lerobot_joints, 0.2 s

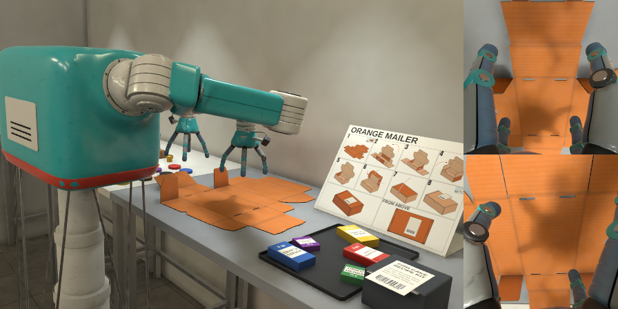R joints 70 40 -66 94 79 -90 -66, 468 -141 127, 0 1 -100, -67 74 1, 119, tips 0 -66 123, 96 0 108, 0 66 124, -96 0 109. L joints 82 38 -79 97 87 -83 -60, 443 106 137, -1 1 -100, 70 71 0, 126, tips 0 73 123, 71 0 124, 0 -73 123, -71 0 125. Torso joints 522. Base. Camera -454 -991 448, 70 68 -21, 71 -71 4
{"right_j1.pos": 69.8, "right_j2.pos": 39.9, "right_j3.pos": -65.5, "right_j4.pos": 94.5, "right_j5.pos": 78.7, "right_j6.pos": -90.2, "right_j7.pos": -66.2, "right_grip.pos": 94, "right_thumb_x.pos": 0.0, "right_thumb_y.pos": -66.3, "right_thumb_z.pos": 123.2, "right_index_x.pos": 96.1, "right_index_y.pos": 0.0, "right_index_z.pos": 108.2, "right_middle_x.pos": 0.0, "right_middle_y.pos": 65.8, "right_middle_z.pos": 123.5, "right_ring_x.pos": -96.2, "right_ring_y.pos": 0.0, "right_ring_z.pos": 108.5, "left_j1.pos": 81.6, "left_j2.pos": 38.3, "left_j3.pos": -79.1, "left_j4.pos": 97.1, "left_j5.pos": 87.5, "left_j6.pos": -82.6, "left_j7.pos": -59.8, "left_grip.pos": 100, "left_thumb_x.pos": 0.0, "left_thumb_y.pos": 72.7, "left_thumb_z.pos": 123.3, "left_index_x.pos": 70.6, "left_index_y.pos": 0.0, "left_index_z.pos": 124.5, "left_middle_x.pos": 0.0, "left_middle_y.pos": -73.0, "left_middle_z.pos": 123.2, "left_ring_x.pos": -70.6, "left_ring_y.pos": 0.0, "left_ring_z.pos": 124.6, "t1.pos": 521.7, "forward.pos": 0.0, "left.pos": 0.0, "turn_left.pos": 0.0}

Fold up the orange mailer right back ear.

{"right_j1.pos": 67.9, "right_j2.pos": 42.0, "right_j3.pos": -63.4, "right_j4.pos": 90.5, "right_j5.pos": 80.2, "right_j6.pos": -88.7, "right_j7.pos": -64.1, "right_grip.pos": 81, "right_thumb_x.pos": 0.0, "right_thumb_y.pos": -57.0, "right_thumb_z.pos": 123.2, "right_index_x.pos": 96.2, "right_index_y.pos": 0.0, "right_index_z.pos": 108.1, "right_middle_x.pos": 0.0, "right_middle_y.pos": 55.1, "right_middle_z.pos": 123.4, "right_ring_x.pos": -96.0, "right_ring_y.pos": 0.0, "right_ring_z.pos": 108.7, "left_j1.pos": 82.1, "left_j2.pos": 33.6, "left_j3.pos": -79.3, "left_j4.pos": 93.3, "left_j5.pos": 86.9, "left_j6.pos": -82.6, "left_j7.pos": -58.9, "left_grip.pos": 100, "left_thumb_x.pos": 0.0, "left_thumb_y.pos": 72.6, "left_thumb_z.pos": 123.4, "left_index_x.pos": 72.8, "left_index_y.pos": 0.0, "left_index_z.pos": 123.2, "left_middle_x.pos": 0.0, "left_middle_y.pos": -72.9, "left_middle_z.pos": 123.3, "left_ring_x.pos": -72.5, "left_ring_y.pos": 0.0, "left_ring_z.pos": 123.4, "t1.pos": 521.6, "forward.pos": 0.0, "left.pos": 0.0, "turn_left.pos": 0.0}
